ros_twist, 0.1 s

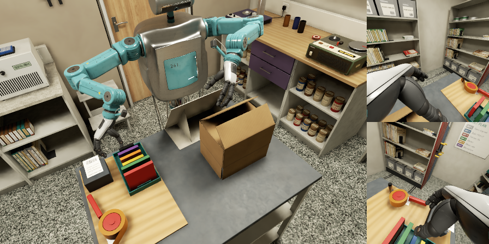R 477 -500 256, 34 11 -93, 6 -99 -9, 60, tips 15 9 125, 22 84 125, 4 84 125. L 577 -73 433, -10 -64 -77, -99 15 0, 96, tips 15 12 123, 21 -104 125, 4 -106 125. Base. Camera 1174 -459 972, -67 28 -69, 45 89 -7

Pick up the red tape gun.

right_twist: {linear: {x: 0.006, y: -0.004, z: -0.005}, angular: {x: 0.00, y: 0.00, z: 0.00}}
right_gripper: {position: 0.060}
right_thumb: {thumb_x: 0.000, thumb_y: 0.000, thumb_z: 0.000}
right_index: {index_x: 0.000, index_y: 0.000, index_z: 0.000}
right_middle: {middle_x: 0.000, middle_y: 0.000, middle_z: 0.000}
left_twist: {linear: {x: 0.000, y: 0.000, z: 0.000}, angular: {x: 0.00, y: 0.00, z: 0.00}}
left_gripper: {position: 0.096}
left_thumb: {thumb_x: 0.000, thumb_y: 0.000, thumb_z: 0.000}
left_index: {index_x: 0.000, index_y: 0.000, index_z: 0.000}
left_middle: {middle_x: 0.000, middle_y: 0.000, middle_z: 0.000}
cmd_vel: {linear: {x: 0.000, y: 0.000}, angular: {z: 0.00}}
